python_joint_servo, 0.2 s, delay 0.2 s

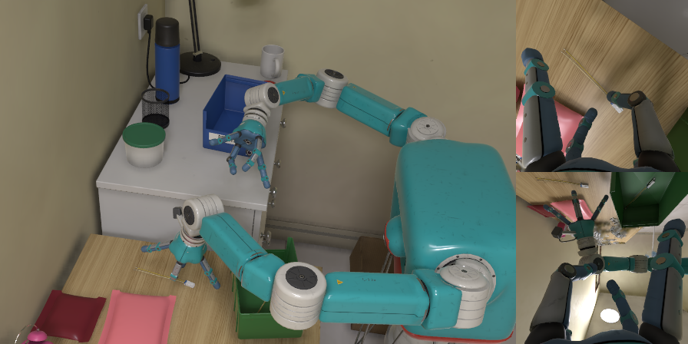R joints 88 56 -58 94 -50 43 94, 534 -27 252, 12 92 -39, -70 35 62, 24, tips 0 -19 123, 95 0 110, 0 19 123, -95 0 110. L joints 94 37 -75 67 -95 75 -51, 642 123 46, 26 -10 -96, -21 -98 4, 24, tips 0 19 123, 93 0 111, 0 -19 123, -96 0 108. Torso joints 265. Camera 439 1081 1068, 4 -80 -59, -99 -11 9
right.servo_j([1.534, 0.981, -1.012, 1.648, -0.879, 0.747, 1.648])
right.gripper.move(0.024)
right.move_thumb(0.000, -0.019, 0.123)
right.move_index(0.095, 0.000, 0.110)
right.move_middle(0.000, 0.019, 0.123)
right.move_ring(-0.095, 0.000, 0.110)
left.servo_j([1.638, 0.640, -1.312, 1.162, -1.656, 1.301, -0.898])
left.gripper.move(0.024)
left.move_thumb(0.000, 0.019, 0.123)
left.move_index(0.093, 0.000, 0.111)
left.move_middle(0.000, -0.019, 0.123)
left.move_ring(-0.096, 0.000, 0.108)
torso.move(0.265)

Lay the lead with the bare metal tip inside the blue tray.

right.servo_j([1.534, 0.981, -1.012, 1.647, -0.878, 0.748, 1.648])
right.move_index(0.096, 0.000, 0.108)
right.move_ring(-0.096, 0.000, 0.108)
left.servo_j([1.655, 0.532, -1.336, 1.002, -1.583, 1.431, -1.052])
left.move_index(0.096, 0.000, 0.109)
left.move_ring(-0.096, 0.000, 0.109)
